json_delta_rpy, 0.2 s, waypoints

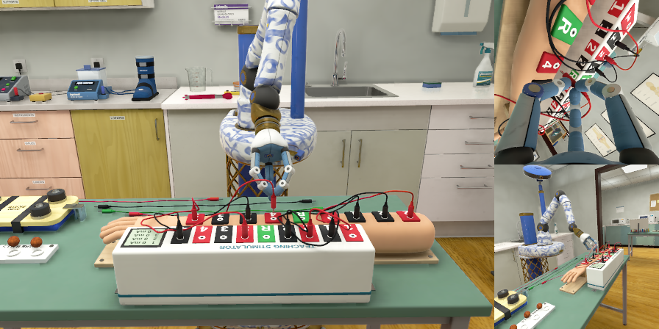R 595 22 959, 76 4 -65, 65 3 76, 6, tips 0 -19 147, 8 1 143, -6 0 142. Base. Camera 1356 -24 1297, -94 -1 -34, -1 100 -2

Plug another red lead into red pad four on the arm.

{"arm": {"position": {"x": -0.9, "y": 0.8, "z": 0.2}, "rotation": {"roll": 0.0, "pitch": 0.1, "yaw": 0.1}, "grip": 0.00, "thumb": {"thumb_x": 0.0, "thumb_y": -0.7, "thumb_z": -0.1}, "index": {"index_x": -10.2, "index_y": -1.0, "index_z": -6.0}, "middle": {"middle_x": 11.0, "middle_y": -1.5, "middle_z": -7.3}}, "base": {"forward": 0.0, "left": -0.1, "turn_left": 0.0}}
